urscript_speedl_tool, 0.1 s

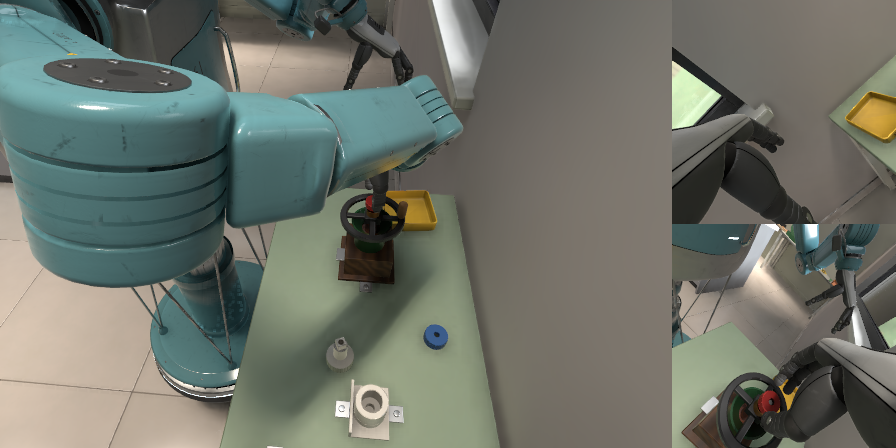R 71 412 440, 0 100 -1, 0 1 100, 33, tips 15 22 124, 24 71 125, 6 71 125. L 92 403 750, 0 100 0, -100 0 7, 96, tips 15 12 123, 21 -106 124, 4 -106 125. Base. Camera 1387, 2 74 67, 100 -2 0

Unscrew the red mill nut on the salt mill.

speedl(in_tool([-0.003, 0.002, -0.001, 0.01, -0.01, 1.08]), a=5) # right
rq_move(166) # right
set_thumb([0.000, 0.000, 0.000]) # right
set_index([0.000, 0.000, 0.000]) # right
set_middle([0.000, 0.000, 0.000]) # right
speedl(in_tool([0.000, 0.000, 0.000, 0.00, 0.00, 0.00]), a=5) # left
rq_move(0) # left
set_thumb([0.000, 0.000, 0.000]) # left
set_index([0.000, 0.000, 0.000]) # left
set_middle([0.000, 0.000, 0.000]) # left
set_base([0.000, 0.000, 0.00])
